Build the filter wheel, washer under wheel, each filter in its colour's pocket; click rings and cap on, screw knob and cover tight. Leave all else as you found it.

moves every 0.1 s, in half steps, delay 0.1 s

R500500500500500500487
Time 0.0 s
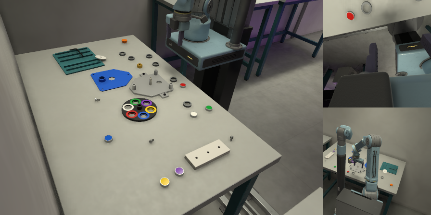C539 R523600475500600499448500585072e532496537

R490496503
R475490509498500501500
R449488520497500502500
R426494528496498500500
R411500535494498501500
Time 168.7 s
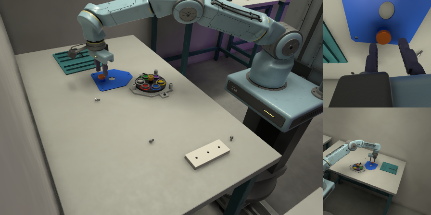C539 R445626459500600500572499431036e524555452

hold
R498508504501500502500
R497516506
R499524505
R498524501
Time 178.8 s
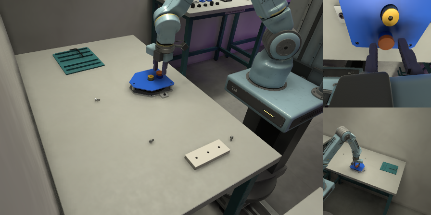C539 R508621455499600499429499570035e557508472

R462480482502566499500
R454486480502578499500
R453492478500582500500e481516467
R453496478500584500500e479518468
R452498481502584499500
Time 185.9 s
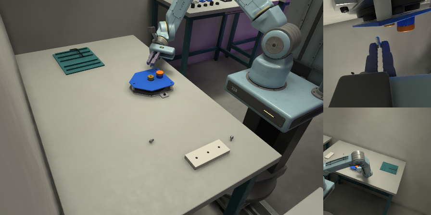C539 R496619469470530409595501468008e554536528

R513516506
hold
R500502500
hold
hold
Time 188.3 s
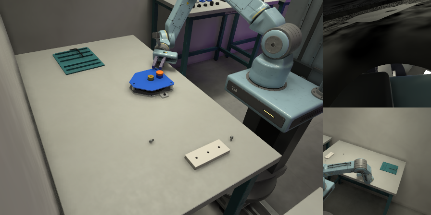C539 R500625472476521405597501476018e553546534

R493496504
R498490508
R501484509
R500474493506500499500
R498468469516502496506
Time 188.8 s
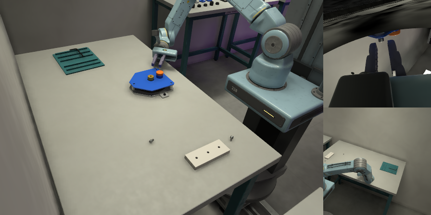C539 R499623473476522405597501476018e554544534

R498472436527506491500
R495482415535510489500e492414405
R494492405541510488500e490420390
R494498405543510487500e491428380
R494502402545510486500
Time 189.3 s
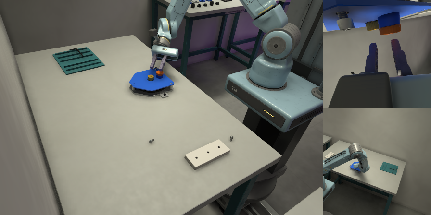C539 R498617453473551418595500469024e553525514

R496504405542510485500
R497506419536508486500e498466393
R499508429531506487500
R498508436530506488500
R496506437528508489500
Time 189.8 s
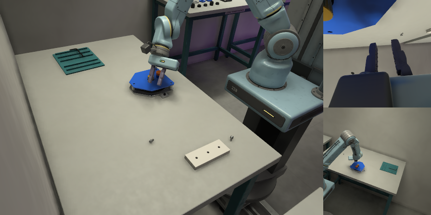C539 R497619431477578443593500462024e552513482

R498506441525508488500e508492394
R498506441525506488500e510498397
R497508439525506488500e514506393
R499510438525508488500e516512392
R499510438527508487500e515518394
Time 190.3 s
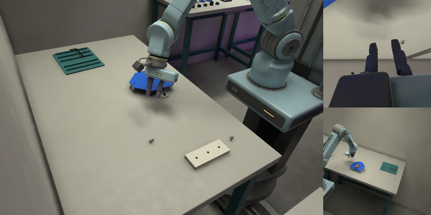C539 R496621414483592464590500457024e554511452

R499510429530508485500e513530391
R500514415537510481500e510548381
R500518408541510479500
R498520409538510478500
R498522416535510480500
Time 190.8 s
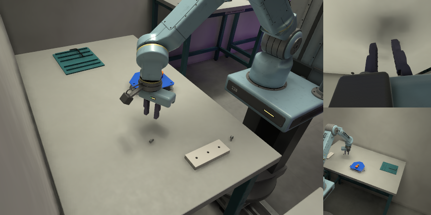C539 R496624392498600496587500450024e557522421

R498524425531508482500
R502524443522506485500
R502520467513504490500
R499512487
R500506496
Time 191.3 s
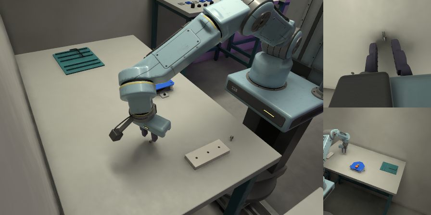C539 R496629377511598517583500445024e555544403

R502500499500500500500
hold
R500500500500500500493
R502504499
R507508496498502501500
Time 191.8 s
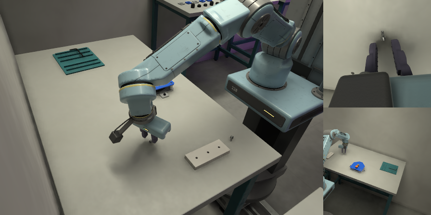C539 R496630377511598518583500445022e555545402

R507514496
R504518500
R502520499
R503516498
hold
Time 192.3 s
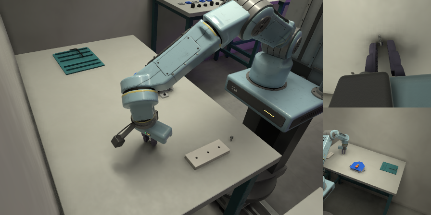C539 R498634376511598517583500444017e555546402

hold
R500500500500500500483
hold
hold
hold
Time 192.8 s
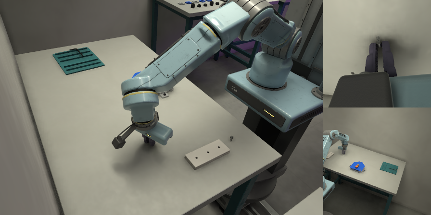C539 R498635376511598517583500444009e555546401

hold
hold
hold
hold
R496484509495494503500
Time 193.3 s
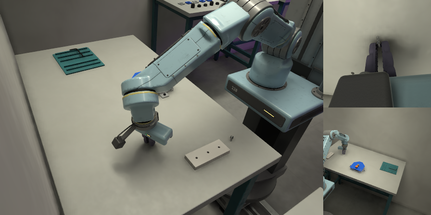C539 R498635376511598517583500444008e555546401

R491468524486486508500
R482460549473470513500e509422552
R474462570462456517500e499408586
R475472572458456515500
R478480566460460511500
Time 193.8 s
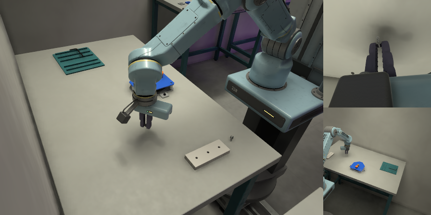C539 R493627388499600495594500467008e556531413

R479484560461460508500e464462610
R483484558462462506500e465480601
R483488558464462502500e461494601
R484490557465462499500e454508609
R485490562461460497500e450522618
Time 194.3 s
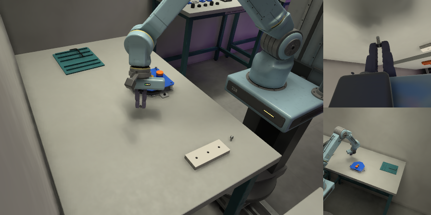C539 R488623404501592461600500503008e546522442

R484490569457458493500e448540618
R483490572457454490500e447556613
R485494571460456486500e448572599
R487496570461458483500e454582584
R488496567464460481500
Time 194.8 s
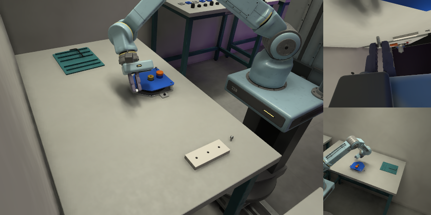C539 R484620423530571436591499541008e533533472

R487500563469462483500
R491504556473466481500e463602544
R491506553477470481500e470604540
R494510545484476484500e475592526
R495512528489482488500
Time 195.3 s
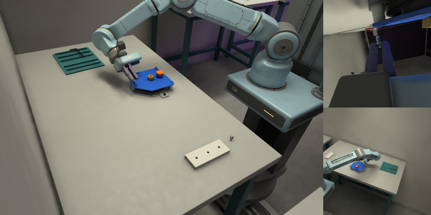C539 R481620439560546434574501568008e523559487

R500510512
R499506503499496498500
hold
hold
hold
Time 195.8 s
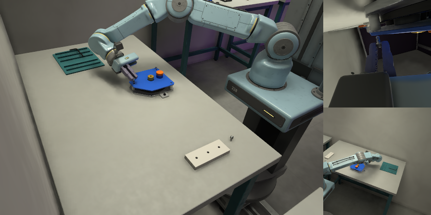C539 R481622442566541437569500572008e521569488

hold
R500504500
R500508500498500501500
R500512500
R500510500
R500510500
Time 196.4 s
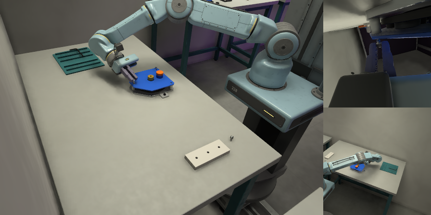C539 R481623442566540436569501572008e520570488

R500508500
R500506500
hold
hold
hold
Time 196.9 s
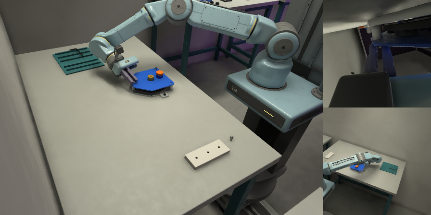C539 R481625442566541437569501572008e520571488

R499498498
R497498499500500500510
hold
hold
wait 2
R498500497
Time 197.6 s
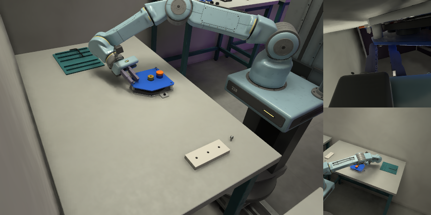C539 R481625442566541437569501572018e520571487

R494496497
R491490501
R494482506
R503470501501496502500
R518460492504488507505
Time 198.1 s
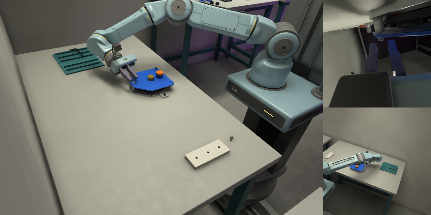C539 R479622442566541437569501573018e520571487

R549472472512472516500
R575490457517456522500
R587502450518450527500
R587504450515448530500
R585504451512448532500
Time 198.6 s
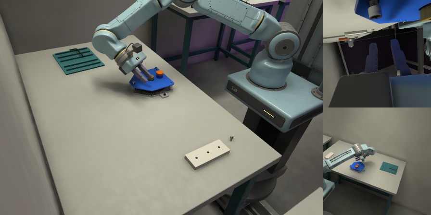C539 R496618432573560467540502591023e524552479

R582506451510448533500e537422449
R582504451507448535500e541428451
R581504449502448536500e545432449
R582504446499448535500e548436447
R579504445497448534500e547442450
